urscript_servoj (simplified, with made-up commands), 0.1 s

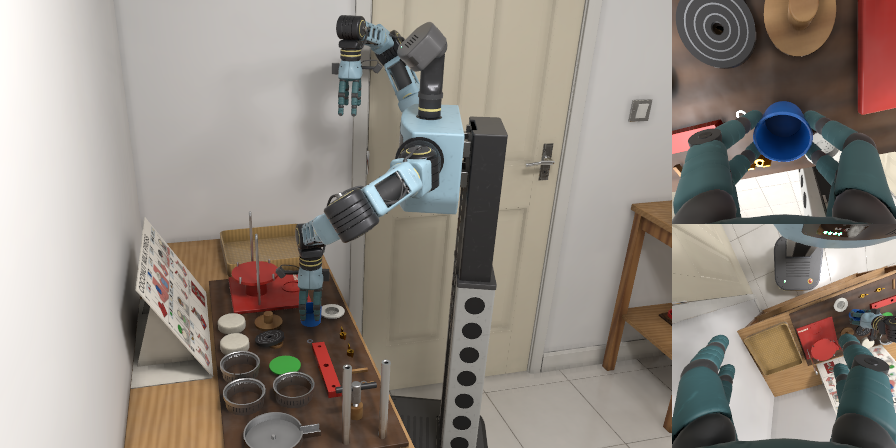R joints 151 43 -98 113 -35 104 163, 281 -130 538, 0 0 -100, 0 100 0, 112, tips 19 -66 131, 19 66 131, -19 66 131, -19 -66 131. L joints 85 65 -123 124 -115 61 -18, 336 246 70, 0 0 -100, 10 -99 0, 41, tips 19 27 130, 19 -30 131, -19 -29 131, -19 28 131. Torso joints 788. Base. Camera 87 1698 967, 11 -91 -40, -99 -13 1
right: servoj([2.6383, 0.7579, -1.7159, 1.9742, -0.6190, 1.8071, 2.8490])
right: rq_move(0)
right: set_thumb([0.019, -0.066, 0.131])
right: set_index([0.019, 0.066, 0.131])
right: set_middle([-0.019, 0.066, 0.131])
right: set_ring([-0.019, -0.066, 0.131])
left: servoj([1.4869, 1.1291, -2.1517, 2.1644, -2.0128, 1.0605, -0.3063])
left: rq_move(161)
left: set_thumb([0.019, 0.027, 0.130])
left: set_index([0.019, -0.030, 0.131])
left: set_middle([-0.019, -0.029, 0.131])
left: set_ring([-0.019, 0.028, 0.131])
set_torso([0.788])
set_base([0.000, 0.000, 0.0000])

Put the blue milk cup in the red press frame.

right: servoj([2.6369, 0.7584, -1.7169, 1.9729, -0.6208, 1.8075, 2.8470])
left: servoj([1.5017, 1.0140, -2.0822, 2.1462, -1.9406, 1.1206, -0.1986])
left: rq_move(194)
left: set_thumb([0.019, 0.018, 0.128])
left: set_index([0.019, -0.013, 0.127])
left: set_middle([-0.019, -0.012, 0.126])
left: set_ring([-0.019, 0.012, 0.126])
